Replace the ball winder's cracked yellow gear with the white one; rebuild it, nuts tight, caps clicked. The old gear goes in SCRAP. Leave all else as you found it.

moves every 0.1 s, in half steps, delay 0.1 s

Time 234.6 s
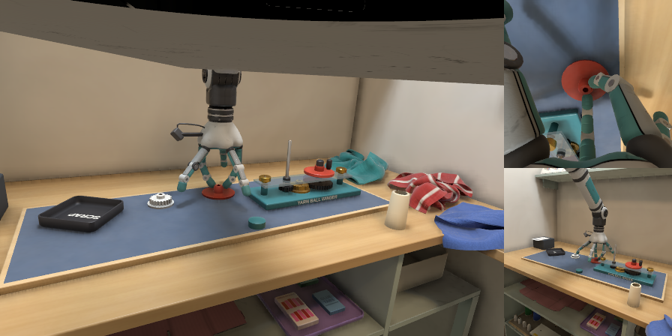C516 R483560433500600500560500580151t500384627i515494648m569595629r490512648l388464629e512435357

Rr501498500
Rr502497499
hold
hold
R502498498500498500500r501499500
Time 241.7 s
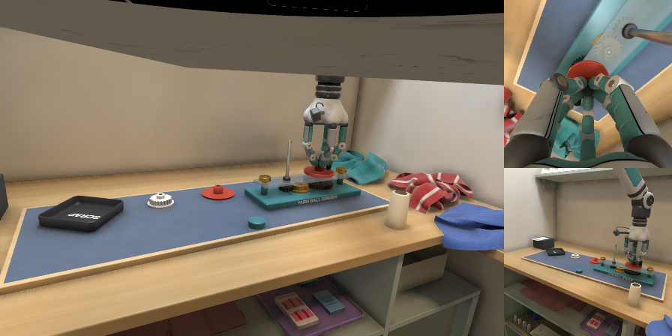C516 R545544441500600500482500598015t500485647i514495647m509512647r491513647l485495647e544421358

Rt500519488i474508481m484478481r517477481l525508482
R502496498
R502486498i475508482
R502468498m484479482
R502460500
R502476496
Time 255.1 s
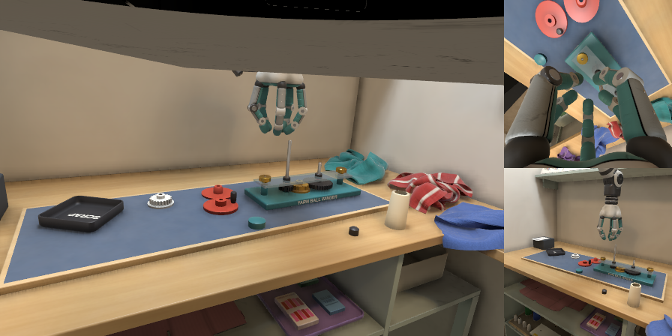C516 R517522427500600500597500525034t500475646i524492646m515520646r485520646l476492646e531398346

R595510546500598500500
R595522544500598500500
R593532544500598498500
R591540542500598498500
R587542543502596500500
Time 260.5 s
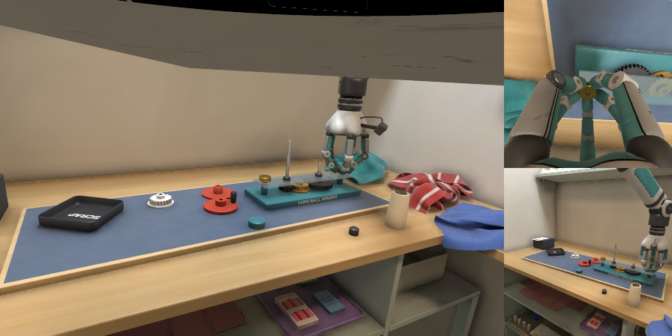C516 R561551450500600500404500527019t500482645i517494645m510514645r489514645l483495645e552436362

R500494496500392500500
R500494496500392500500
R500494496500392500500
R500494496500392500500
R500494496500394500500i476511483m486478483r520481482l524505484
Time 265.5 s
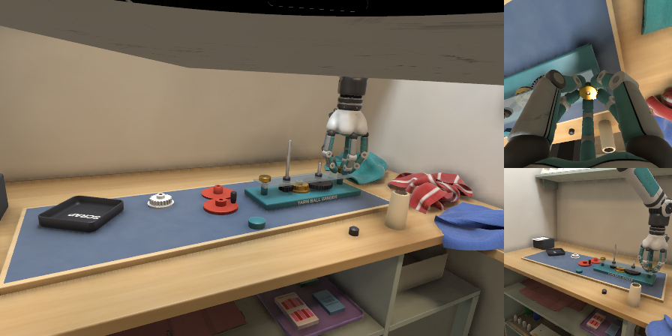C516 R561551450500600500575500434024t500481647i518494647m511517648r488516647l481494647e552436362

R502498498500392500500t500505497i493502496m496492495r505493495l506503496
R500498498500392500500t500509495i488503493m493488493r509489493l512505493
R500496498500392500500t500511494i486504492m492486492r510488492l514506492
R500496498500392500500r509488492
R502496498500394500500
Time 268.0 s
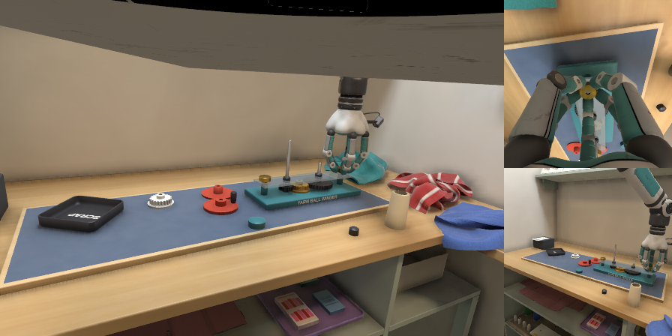C516 R561551450500600500454500411021t500481646i517495647m510516647r489515647l483494646e552436362

Ri486503492m494486492l512508492
hold
Rt500509495i487502493m494487493r506489494l511507493
R500496498500502500500t500504498i494501497m497494497r502495497l505503497
R500496498500504500500t500499500i500501500m499500500r499500500l500499500
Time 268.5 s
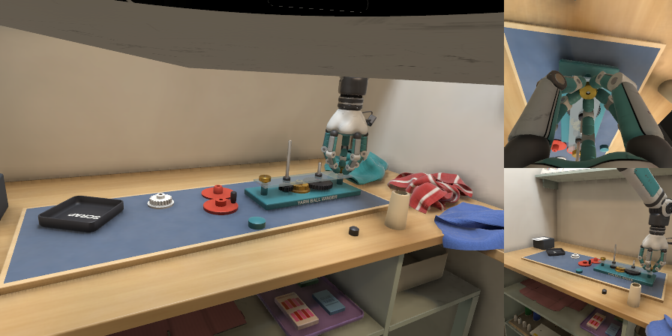C516 R561551450500600500468500405021t500481646i517494647m511515647r490515647l483495646e552436362

R500496498500504500500i501501500m500501500l500499500
R500496498500506500500i501500500r499500500l499499500
R500498498500536500500t500499500m500501500r499500500
R502498498500576500500t500498499i501500499m501501499r499501499l498499499
R502498498500600500500t500495499i505499499m503504499r497504499l495499500
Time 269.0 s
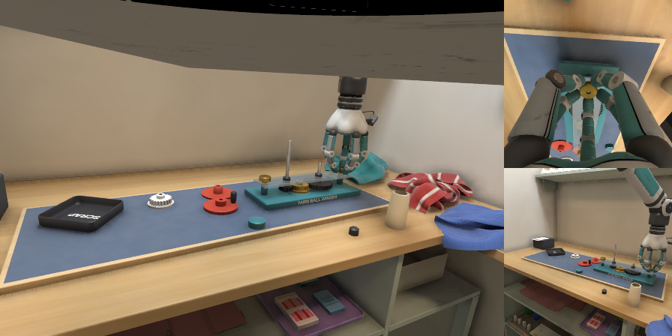C516 R561550450500600500456500410025t500479647i519493647m512517648r488517647l481493647e552436362

R502498496500606500500t500496500i506499499
R500498496500606500500i504499500m502502500
R500498498500606500500i501499500
R500498498500606500500
R502498498500608500500
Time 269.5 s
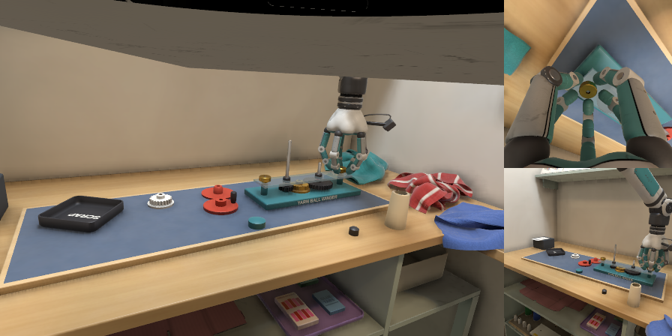C516 R561550450500600500401500484034t500475646i524492646m515520647r486521646l477492647e552436362

R502498498500608500500
R502498498500606500500r500499500
R500498498500606500500
R500498498502608500500
R500498496502608500500
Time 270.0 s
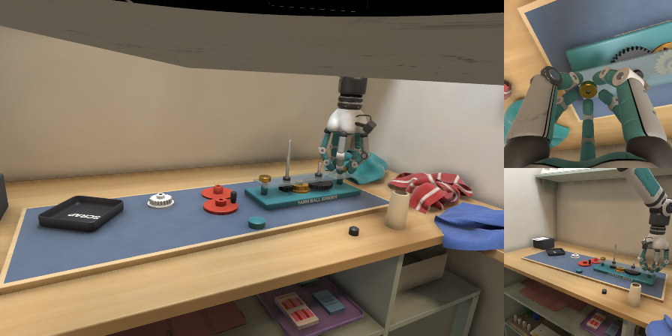C516 R561550450500600500432500573034t500475647i524492646m515520647r485520646l477492647e552436362

R502498496500606500500
R502498498500606502500
R502498498500608502500
R500498498500608500500
R500498498500606500500
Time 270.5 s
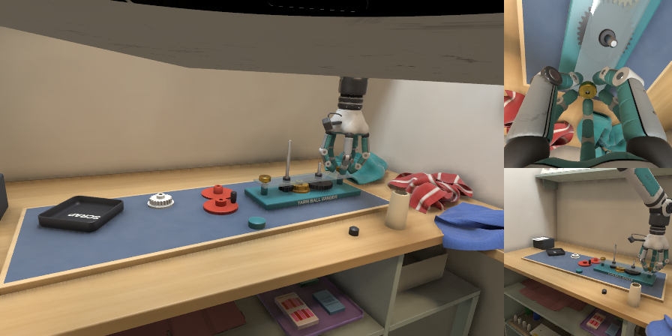C516 R561550450500600500524500597034t500475647i524492646m515520647r485520646l477492647e552436362

R500498498500606500500
R502498498500608500500
R502498498500608500500
R502498498500606500500
R500498496500606500500
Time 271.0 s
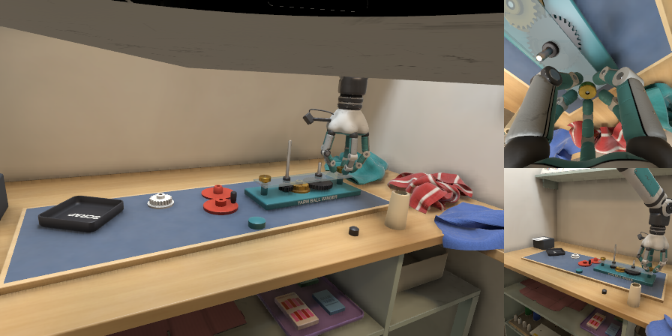C516 R561550450500600500595500533034t500475647i524492646m515520647r485520646l477492647e552436362

R500498496500606500500
R500498498502608500500
R502498498502608500500
R502496498500606500500
R500496498500586500500
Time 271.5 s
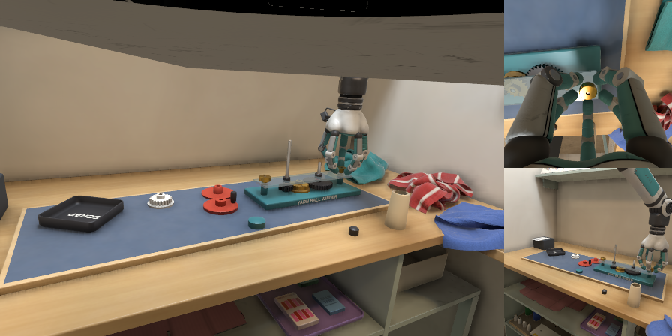C516 R561551450500600500579500439034t500475647i524492646m515520647r485520646l477492647e552436362

R500498498500546500500
hold
hold
R502498498500498500500t500501500i499501500m499498499l501500500
R502498496500488500500t500505500i496502500m497495499r502497500l505501500
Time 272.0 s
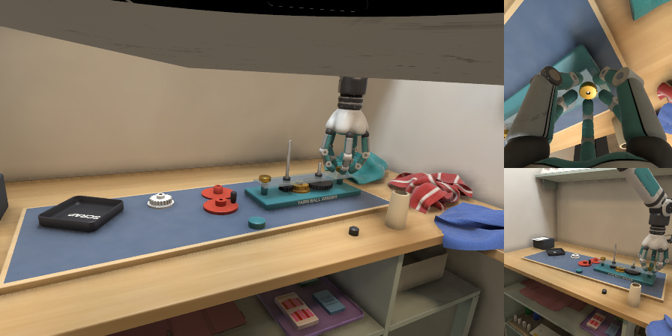C516 R561550450500600500549500413034t500475647i524492646m515520647r485520646l477492647e552436362

R502498496500452500500t500508500i493503500m495493500r504494500l508503500
R500498498500416500500t500510500i490503500m494492500r506492500l510503500
R500498498500398500500t500505500i495501500m497496500r503496500l503501500
R502498498500392500500t500502499i498500499m498497498r501499499l504502498
R502500498500392500500t500505496i492502495m495493494r505494495l509503494
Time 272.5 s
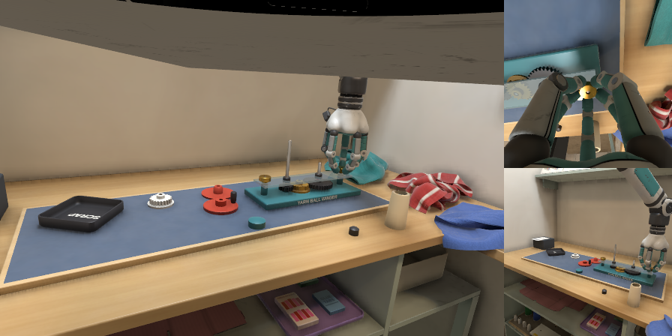C516 R561550450500600500586500449022t500482648i519495648m511515648r488515648l481494648e552436362

R502500498500392500500t500509495i487503493m492489493r508490493l514505492
R502498498500392502500t500511494i486504492m491487492r509489492l516506491
R502496498500392502500r509490493
R502496498500394500500m492488492
R500496498502394500500i486503493l515505492
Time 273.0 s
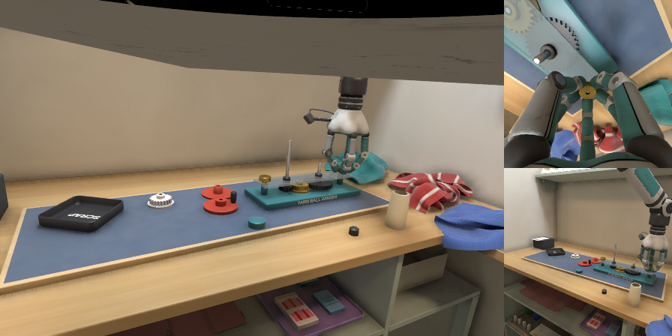C516 R561551450500600500589501545020t500482647i518495646m510514647r488514646l482494647e552436362

R500496498500392500500
R502496498500392500500
R502496498500392500500
R502496498502392500500
R502496498502392500500
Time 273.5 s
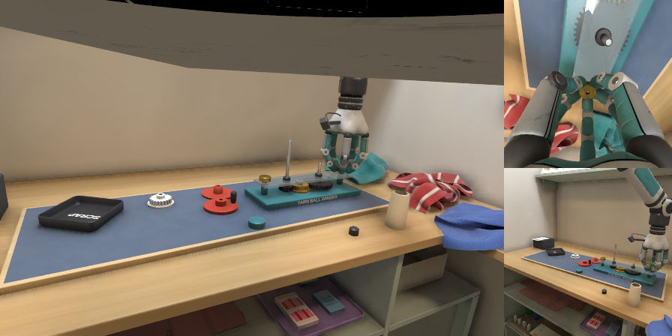C516 R561550450500600500511500599020t500482647i518495647m511514647r489514646l482494647e552436362

R502496498500392500500
R502496498500392500500
R502496498500394500500i486503492r509491494l515503492
R502496498500394500500
R502496498502392500500
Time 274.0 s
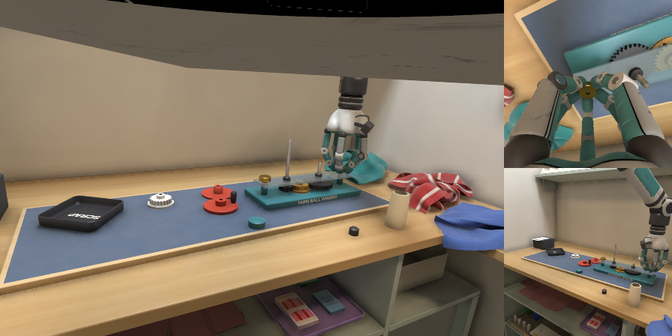C516 R561550450500600500423500564020t500482647i518495647m511514647r489515646l482494647e552436362

R502496498502392500500
R502496498500392500500
R500496498500392498500
R500496498502392500500
R502496498500392500500
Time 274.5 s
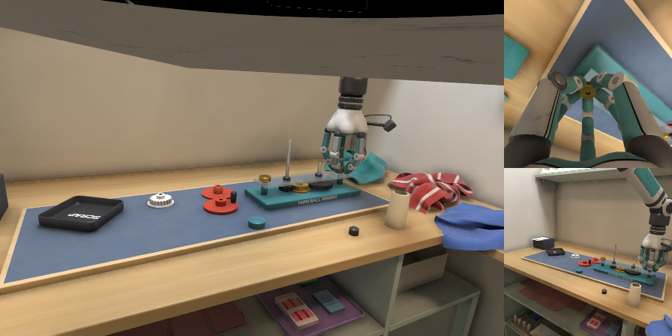C516 R561550450500600500405500470020t500482646i518495646m511514647r489515646l482494647e552436362

R502496498500394500500
R502496498500394500500
R502496498500424500500
R500498498500466500500
hold
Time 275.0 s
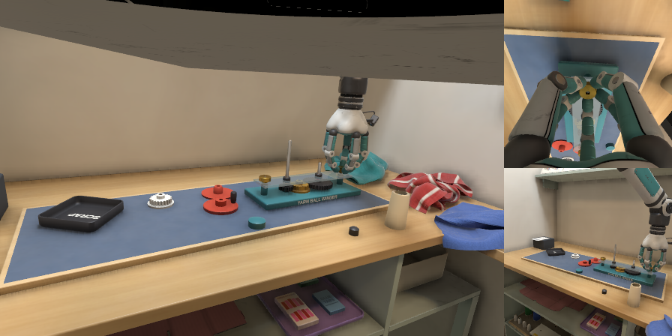C516 R561550450500600500465500406020t500482646i518495646m511514647r489515646l482494647e552436362

hold
R502496498502502500500t500509496i487502494m492490494r509492494l514503493
R502496498502504500500t500504498i494501497m496495497r504496497l506501497
R502498498500506500500t500499500i501500500m501500500r499500500l500499500
R502498498500512500500
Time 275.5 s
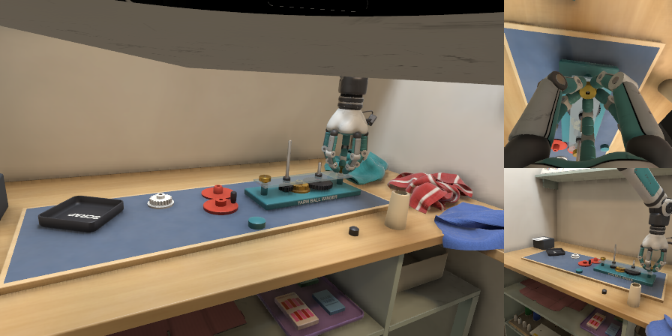C516 R561550450500600500467500406021t500482647i518495647m511515647r489515646l482494647e552435362

R500498498500546500500t500499500m500501500r500501500l500500499
R500498498500584500500i501500500r500501500l500500499
R500498498500604500500t500498500i502499500m500502500r499501500l498499500
R500498498500608500500t500495500i505498500m502504499r497504500l495498500
R502498496500608500500t500495499i504498500m503504499r497504499
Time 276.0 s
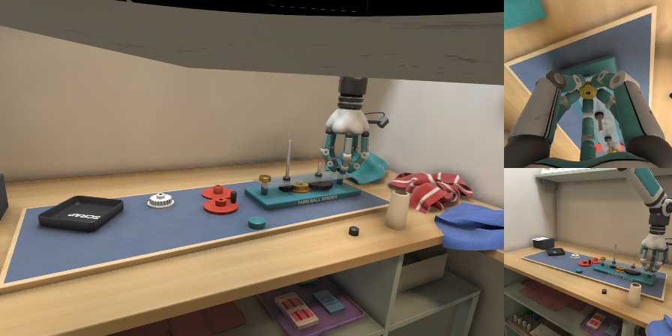C516 R561550450500600500423500436026t500479647i520494647m512517647r488517647l480494647e552436362

R502498496500606500500r498503500
R502498498500606500500t500499500m501501500l499500500
R500498498500606500500
R500498498500608500500
R500498498500608500500
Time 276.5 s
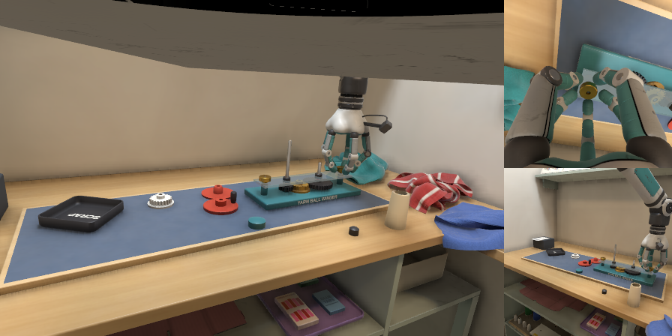C516 R561550450500600500404500528035t500475647i524492647m515520646r485521647l476492647e552436362

R500498498500606500500
R502498498500606500500
R502498498502608500500
R502498496502608500500
R500496496500606502500
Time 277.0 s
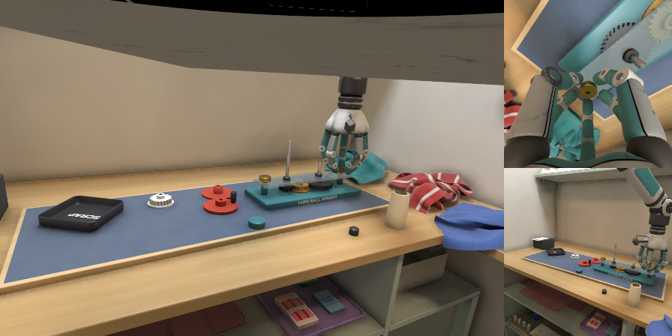C516 R561550450500600500472500596035t500475647i524492647m515520646r485521647l476492647e552436362

R500496498500606502500
R502498498500608500500
R502498498500608500500
R500498498500606500500
R500498498500606500500
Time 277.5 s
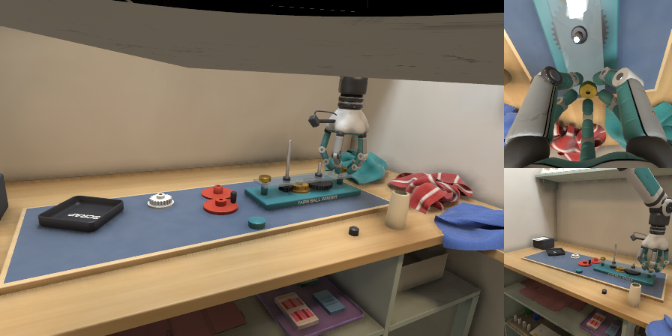C516 R561550450500600500565500576035t500475647i524492647m515520646r485521647l476492647e552435362

R500498498500606500500
R502498498500608500500
R502498498500608500500
R500498498502606500500
R500498498502606500500
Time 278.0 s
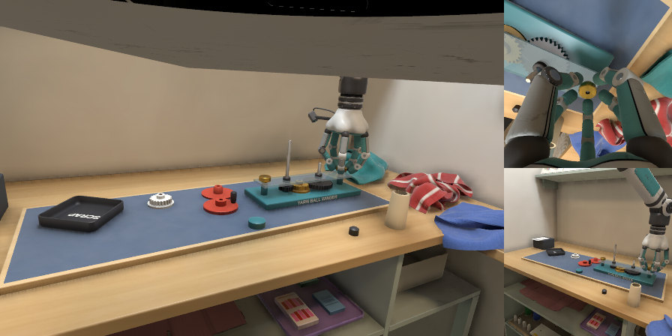C516 R561550450500600500599500488035t500475647i524492647m515520646r485521647l476492647e552436362

R500498496500608500500
R502498496500606500500
R502498498500576500500
hold
R500498498500506500500
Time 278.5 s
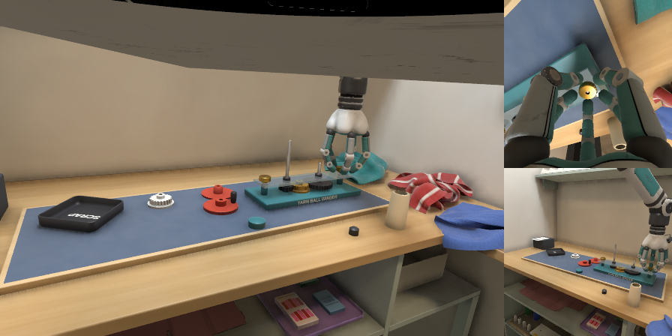C516 R561550450500600500552500415034t500475647i524492647m515520646r485521647l476492647e552436362

hold
Rt500501500i499500500l501500500
Rt500504500i496501500m498497500r503497500l505501500
R500496498500496500500t500508500i492502500m496494500r505494500l508502500
R500496498500466500500t500510500i490503500m494492500r506492500l510503500
R500498498500424500500t500505500i494502500m497496500r503495500l506502500
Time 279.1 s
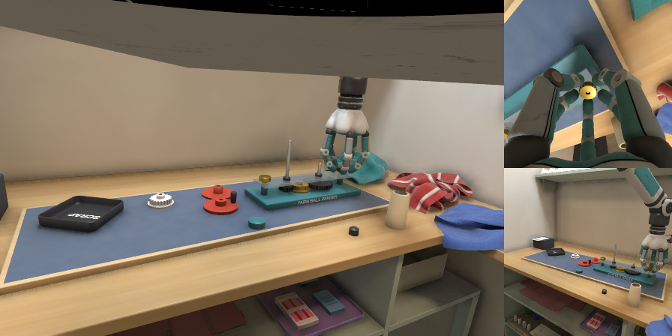C516 R561550450500600500550500414028t500479647i521493647m513518647r487518647l480493647e552436362

R502498496500400500500t500502499i497501499m499498499r502498499l503502499
R502500496500392502500t500505496i492502495m496494495r506493495l508503495
R502500498500392502500t500509495i487504492m493489493r509489492l513505492
R502498498500392500500t500511494i485505491m492488492r510488491l515506491
R502498498502392500500i486505492
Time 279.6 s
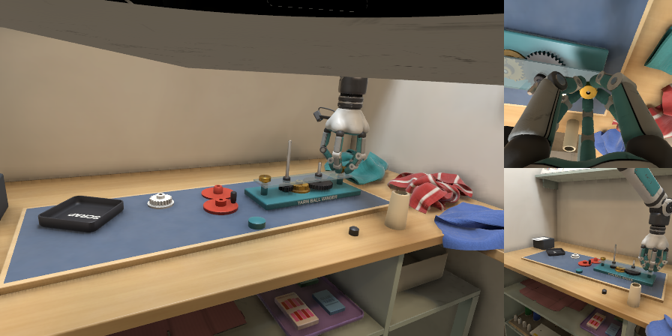C516 R561550450500600500598500481021t500482647i517494647m511515646r488515647l483494647e552436362

R502498498502392500500l514505491
R502496498500394500500
R502496498500394500500
R502496498500392500500
R502496498500392500500
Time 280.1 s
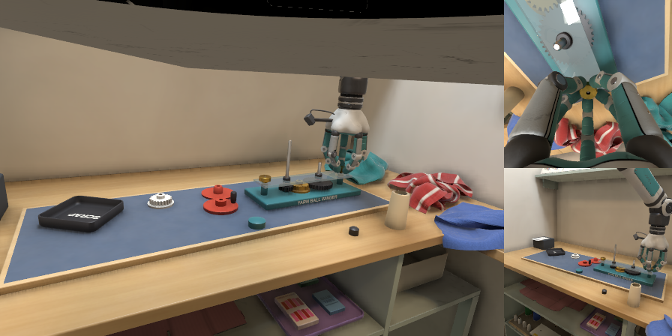C516 R561550449500600500570500572021t500482647i517494647m511515646r488515647l483495647e552435362

R500496500500392500500
R500496500500392500500i487506492l514504492
R500496498502392500500
R500496498502392500500
R500496498500392500500
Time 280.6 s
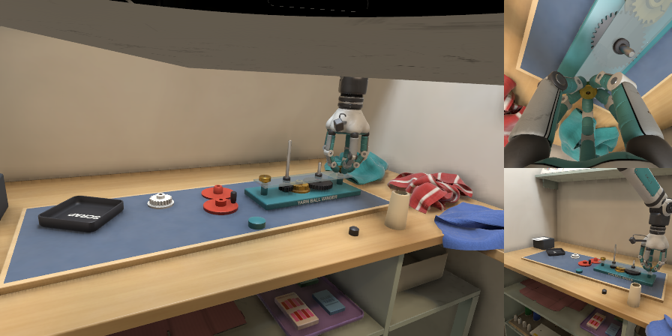C516 R561550449500600500477500597021t500482647i517494647m511515646r488515647l483494647e552435362

R500496498500394500500
R500496498500394500500
R500496498500392500500
R500496498500392500500
R500496498502392500500
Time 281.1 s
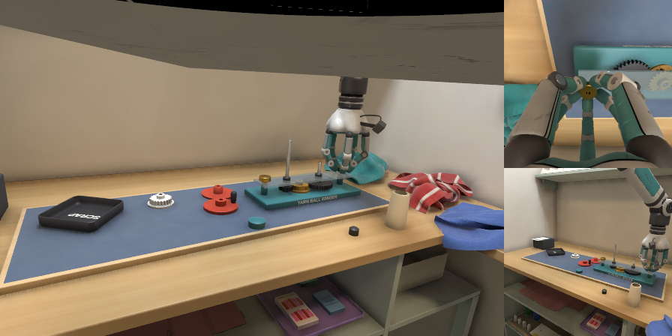C516 R561550450500600500406500534021t500482647i517494647m511515646r488515647l483494647e552436362

R500496498502392500500
R500496498500392500500
R500496498500392500500i487507492r510490492l514503492
R500496498500392500500
R500496496500394500500
